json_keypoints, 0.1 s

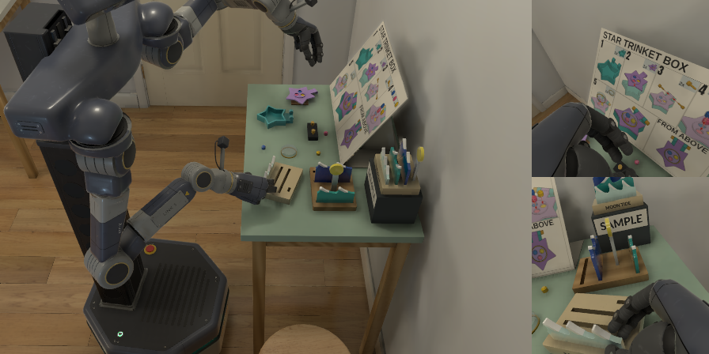R 390 43 44, 20 70 -68, 96 -26 1, 11, tips 15 34 124, 23 60 126, 7 60 125, -10 43 56, -22 42 51. L 499 293 302, 35 -33 -88, -40 -90 18, 13, tips 15 -33 124, 24 -60 126, 6 -61 125, -10 -40 66, -22 -39 59. Base. Camera 513 -965 1103, -8 70 -71, 99 13 1
{"right": {"points": [365.8, -41.2, 125.9, 374.8, 47.2, 43.8, 405.1, 38.9, 44.2], "thumb": [15.4, 33.6, 124.0], "index": [23.1, 59.7, 125.8], "middle": [6.9, 60.2, 125.4], "ring": [-10.1, 43.0, 56.3], "little": [-21.9, 41.5, 50.7]}, "left": {"points": [456.5, 333.0, 407.5, 492.0, 278.7, 305.3, 505.1, 308.1, 299.4], "thumb": [15.1, -33.0, 124.3], "index": [23.5, -60.5, 125.6], "middle": [6.1, -60.9, 125.5], "ring": [-10.1, -40.0, 66.1], "little": [-21.7, -39.4, 59.2]}, "base": [0.0, 0.0, 0.000]}

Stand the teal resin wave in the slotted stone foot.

{"right": {"points": [365.8, -41.2, 126.1, 374.1, 47.4, 44.1, 405.7, 38.8, 44.5], "thumb": [15.5, 33.1, 124.0], "index": [23.1, 60.3, 125.9], "middle": [7.0, 60.6, 125.5], "ring": [-10.1, 41.0, 62.3], "little": [-20.9, 39.5, 55.7]}, "left": {"points": [456.4, 332.9, 407.6, 491.9, 278.4, 305.4, 505.0, 308.2, 299.5], "thumb": [14.7, -32.4, 124.5], "index": [23.5, -60.4, 125.8], "middle": [6.0, -60.5, 125.7], "ring": [-10.1, -40.2, 66.2], "little": [-21.3, -39.0, 59.2]}}
